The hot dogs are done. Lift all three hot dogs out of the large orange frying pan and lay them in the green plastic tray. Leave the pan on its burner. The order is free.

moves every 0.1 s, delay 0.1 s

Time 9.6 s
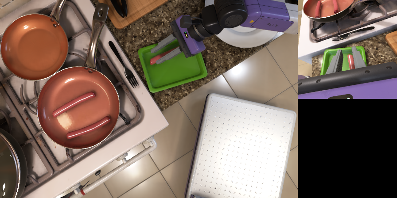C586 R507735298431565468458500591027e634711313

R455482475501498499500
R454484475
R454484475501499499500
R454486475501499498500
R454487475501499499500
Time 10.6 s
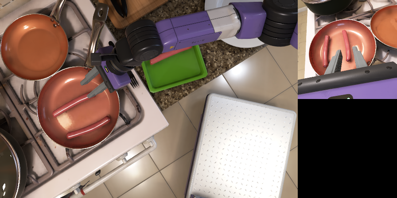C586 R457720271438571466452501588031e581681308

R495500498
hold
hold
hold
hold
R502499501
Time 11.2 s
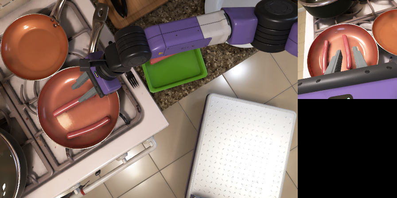C586 R451721268438571466452500588031e577679305

hold
R502499501
hold
hold
hold
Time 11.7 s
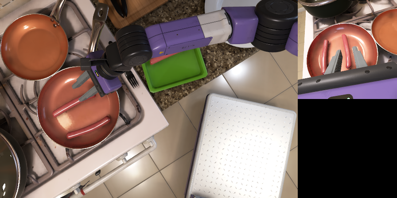C586 R451721268438571466453500588031e577679305

R491509492
R482519486
R479523483500499500500
R481523486
R487523489
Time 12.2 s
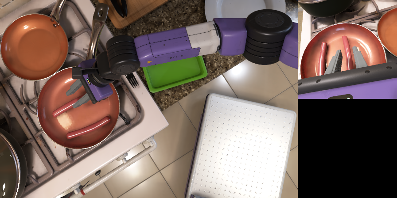C586 R444729263439571466452501588031e572678297

R492522493
R496516497
R499511498500500501497
R501506499
R501502499501500500497
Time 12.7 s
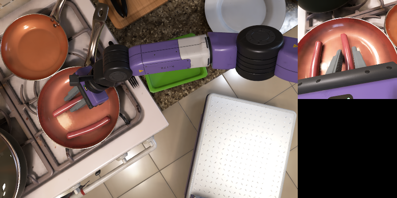C586 R440739261438571465452500587028e567677288

hold
R501498499500500500497
hold
R501498500500500500497
hold
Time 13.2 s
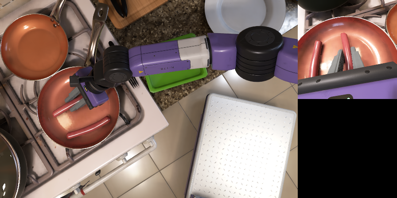C586 R440740261438571466452500587019e567677287

R501499499500500500497
hold
R501499500500500500497
hold
R501496499
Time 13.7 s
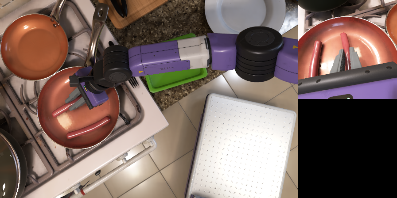C586 R440740261438571466452500587015e566677287

R501485499
R502471500
R507459503500501501500e509499522
R513453505e514501527
R524457510499501501500
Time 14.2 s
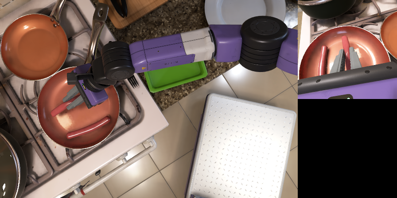C586 R442727261437570466452500588015e569676293

R534465513499501502500
R542477517498501502500
R545486518
R547493519499500501500
R548498519499501502500
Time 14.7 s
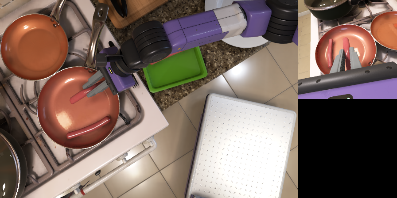C586 R462713270434568467454500589015e585683311

R548503519498501502500
R547506519498500501500
R547509519499500501500e547528503
R547512519499501501500
R546514518499501502500
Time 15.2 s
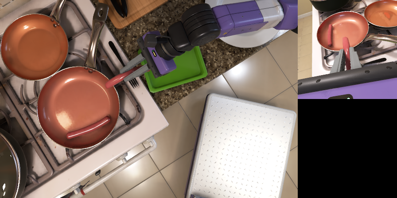C586 R487716281431564467457500590015e611698319

R545517519499501502500
R544520518
R543522517499500501500
R539524515499500501500
R533526512499500501500
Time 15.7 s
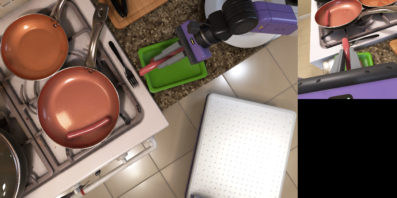C586 R511726292428561468459499591015e638713312

R523527508499500500500
R514525505
R507515502500500500500
R503505500500500500500
hold
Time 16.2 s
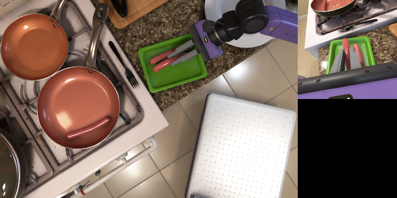C586 R520737295427560468460500591015e650720301

hold
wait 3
R500498499
hold
hold
hold
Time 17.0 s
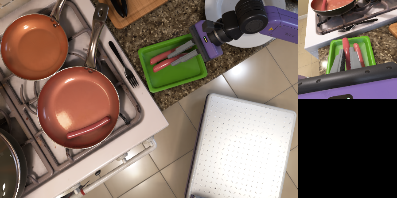C586 R519737295427560468459500591015e650720301

R500510499
R500520499
R500522499e501507487
R501519500
R501515499
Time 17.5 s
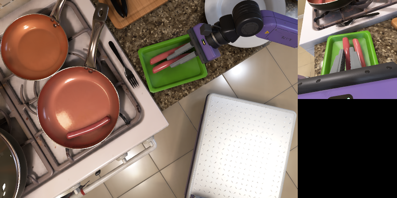C586 R519745295427560467459500591015e650721298

R501511500500500500512
R500505500
hold
R501499499
R501499499
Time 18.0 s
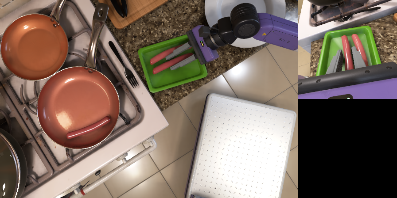C586 R519750295427560467459500591027e650722296

hold
hold
R499485498
R495471495
R484468485501500499500
R472471474501501498504
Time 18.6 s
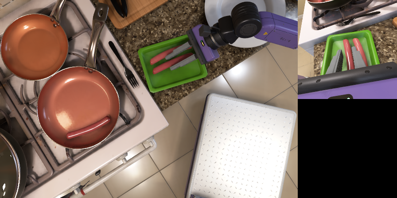C586 R518744294427560467459500591027e649721298

R465475468501501498500
R463478467501501498500
R463480467501501498500
R463481467501501499500
R463482466501501499500
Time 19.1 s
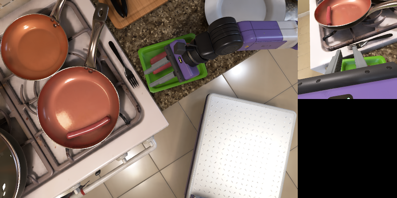C586 R500731278430564469460500592031e628714307

R463483466501501498500
R462483466501501498500
R462484466501501499500
R463486467501501499500
R465488468501501499500
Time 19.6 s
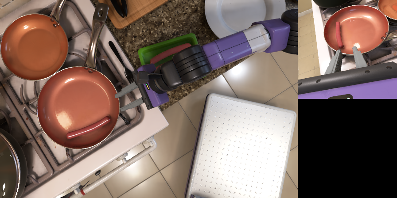C586 R479722260432568471461500592031e601702308

R470493472501501499500
R476497478
R486499488
R496499497500500500500
hold
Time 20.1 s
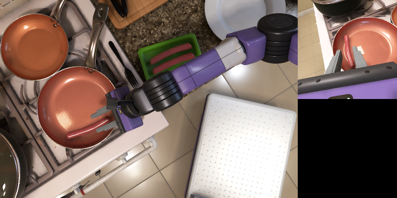C586 R464719246433569473462500593031e584693301

hold
hold
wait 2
R502499500
hold
R501499500
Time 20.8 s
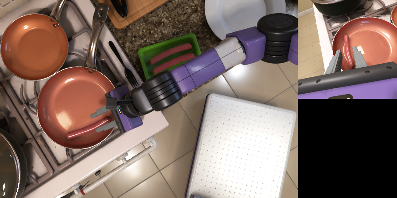C586 R464720247433569473462500593031e584693301

R501499500
hold
R496504497
R486514491
R479521487
R478524487
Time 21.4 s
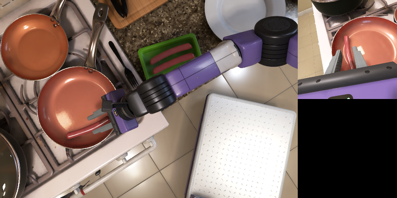C586 R460724244434570472462500592031e583692299

R483523490
R489522493
R494519496
R498514499
R500508499500501500497
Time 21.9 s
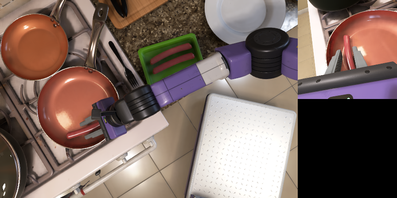C586 R453737241434570473462500592031e577691291

R500503499500501500496
hold
hold
R501498500500500500497
hold
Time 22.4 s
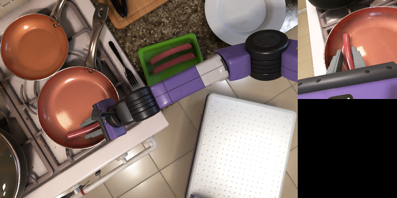C586 R452739240434570473463500593024e577692290

R501498500500500501497
hold
R501499500500500500497
hold
R501499500500500500497
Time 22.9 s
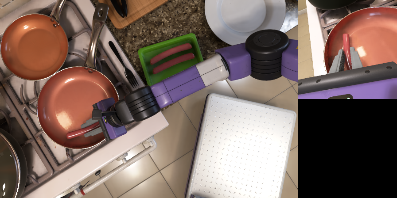C586 R452738241433569473463500593018e578692290

R501491499
R501477499
R504462502500499500497
R510453506
R520455512500499501500e510498520
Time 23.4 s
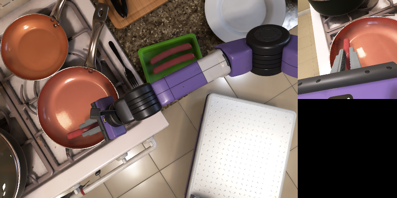C586 R454727241433569472462500593014e577690292

R531464519
R539477525
R544488527499499501500
R546497528
R546503529500499501500
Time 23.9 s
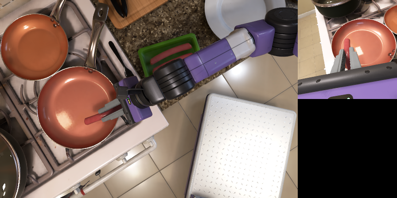C586 R472714254432567472461500592014e590694305

R545507529
R545510528499499500500
R545513528499499501500
R545516527
R544518527499498500500e550524490
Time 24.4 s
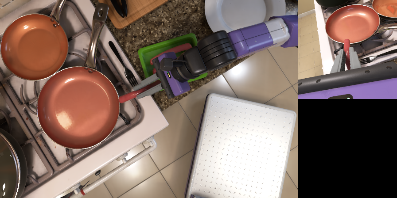C586 R496719270430566471461500592014e616707311

R543520527e548523485
R540522525500499500500e546520482
R537523522500499500500
R531524518500499500500
R524523513
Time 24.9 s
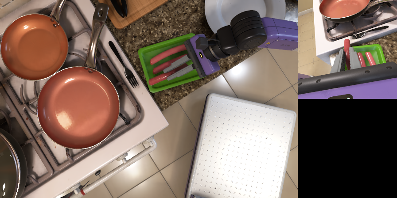C586 R518730284430564469459500591014e642719302

R515518508
hold
hold
hold
hold
